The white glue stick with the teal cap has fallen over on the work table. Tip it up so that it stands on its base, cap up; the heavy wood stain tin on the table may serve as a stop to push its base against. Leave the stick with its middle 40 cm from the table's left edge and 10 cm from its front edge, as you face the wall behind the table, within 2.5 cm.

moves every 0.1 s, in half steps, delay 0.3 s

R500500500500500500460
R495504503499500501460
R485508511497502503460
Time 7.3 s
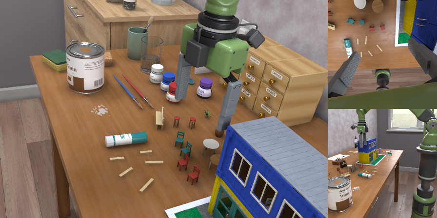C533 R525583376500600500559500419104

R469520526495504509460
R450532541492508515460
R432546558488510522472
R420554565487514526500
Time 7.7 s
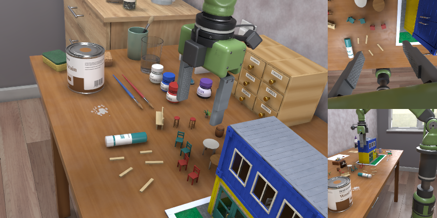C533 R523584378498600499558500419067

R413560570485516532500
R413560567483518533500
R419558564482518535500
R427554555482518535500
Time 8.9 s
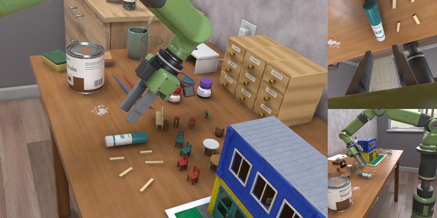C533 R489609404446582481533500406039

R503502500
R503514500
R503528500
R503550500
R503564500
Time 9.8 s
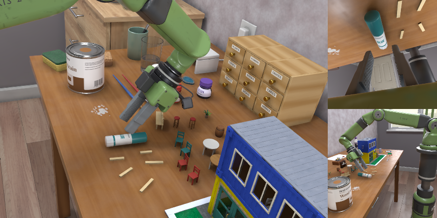C533 R489618404445581480533500406039

R501512501
hold
hold
hold
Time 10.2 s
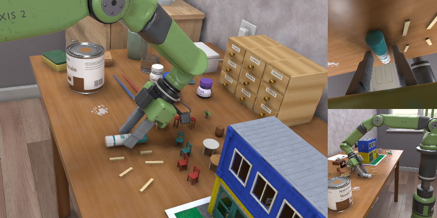C533 R489627404444581481532501405039

R500498500500500500481
hold
hold
hold
hold
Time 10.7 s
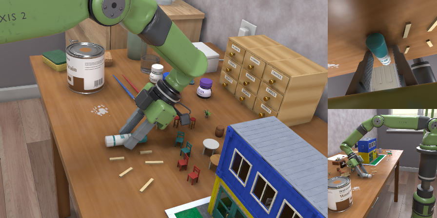C533 R489627404444581482532501405038

hold
R499494501501498499500
R499484501501498496500
R496474507507496490500
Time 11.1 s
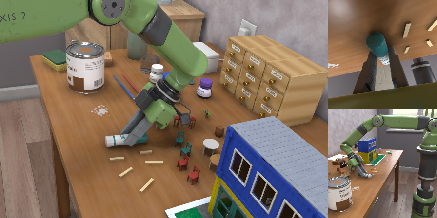C533 R489627404444581481532501405024

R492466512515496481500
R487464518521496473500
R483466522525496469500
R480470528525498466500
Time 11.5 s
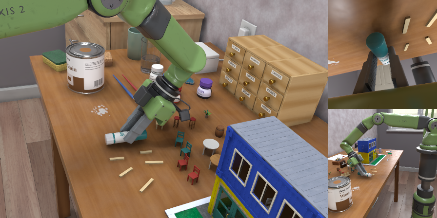C533 R489624405447583482533501406024

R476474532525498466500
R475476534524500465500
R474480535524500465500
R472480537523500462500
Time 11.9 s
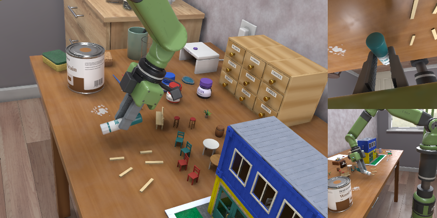C533 R485617410467594497537510408024

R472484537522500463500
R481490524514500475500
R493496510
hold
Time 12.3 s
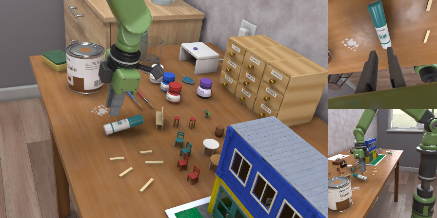C533 R479613416490599512540515409020

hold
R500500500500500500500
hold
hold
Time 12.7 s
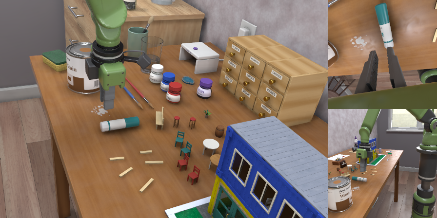C533 R478612419498599516541516410020

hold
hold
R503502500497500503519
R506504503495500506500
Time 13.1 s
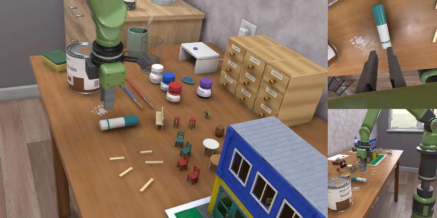C533 R478612419498599516541516410020

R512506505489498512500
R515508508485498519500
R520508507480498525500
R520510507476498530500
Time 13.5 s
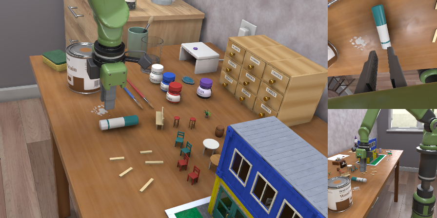C533 R478613419496599515541515410025

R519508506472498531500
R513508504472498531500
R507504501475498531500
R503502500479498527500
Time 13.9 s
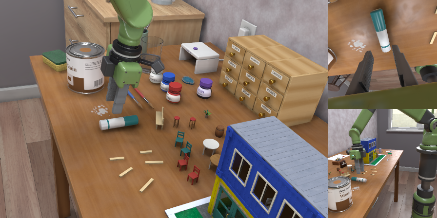C533 R482614420479598500540509409039

R501502501484500521500
R499500501489500512500
hold
R499498501499500501500
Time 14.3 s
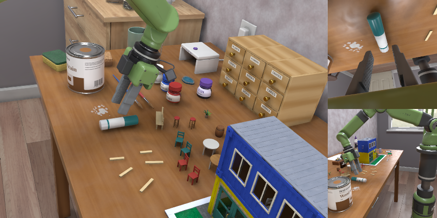C533 R484615421461591484541501409039

R500500500
hold
hold
R500516500
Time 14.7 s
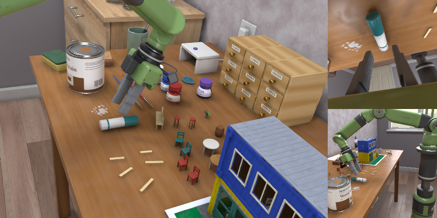C533 R484615421457588481540500409039

R500534500
R500552500
R500554500
R500546500
R500530500
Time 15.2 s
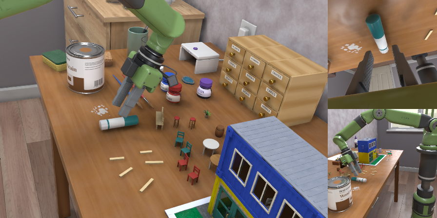C533 R484618421457588481541500409039

R500516500
hold
hold
hold
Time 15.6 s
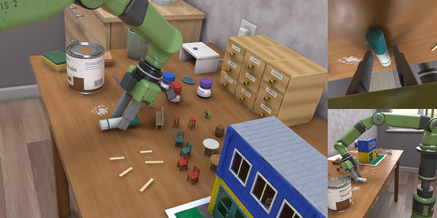C533 R484627421457588481540500409039

R500498500500498500481
hold
hold
hold
hold
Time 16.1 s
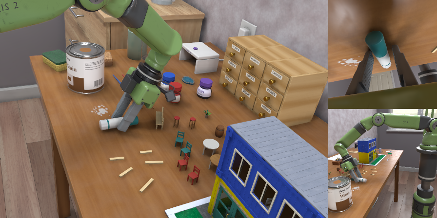C533 R484628421457588481541500409038

hold
R500494500503502500500
R499482501504502498500
R497470506511502491500
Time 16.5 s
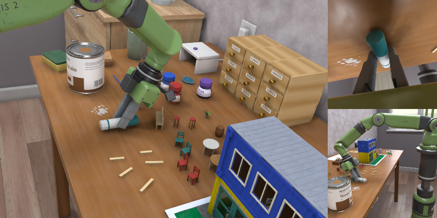C533 R484628421457588481541500409024

R492464509519502485500
R488462511526506477500
R487464512530510473500
R484468515529512470500
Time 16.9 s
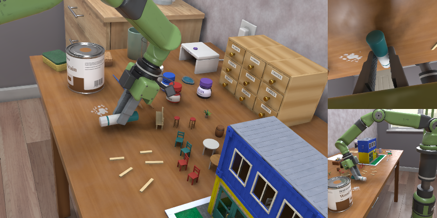C533 R483623421462592487540504409024

R483472517528512469500
R480476517525510466500
R480478517524510465500
R478480518522510463500
